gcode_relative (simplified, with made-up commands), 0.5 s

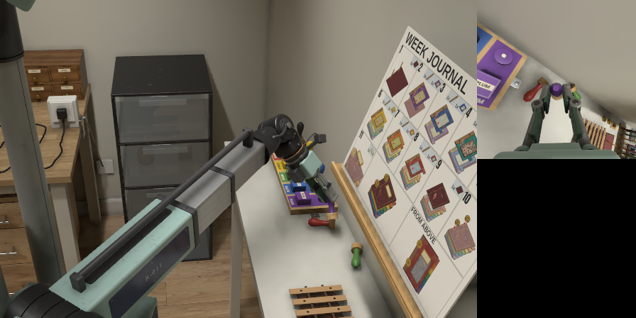R 498 624 957, 65 -5 -76, 61 -56 56, 21. Base. Camera 402 -551 1788, -10 84 -53, 99 14 3

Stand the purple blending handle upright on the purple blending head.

G91 G1 X-7.5 Y63.0 Z7.7 A25.2 B4.1 C-15.1 S13.0
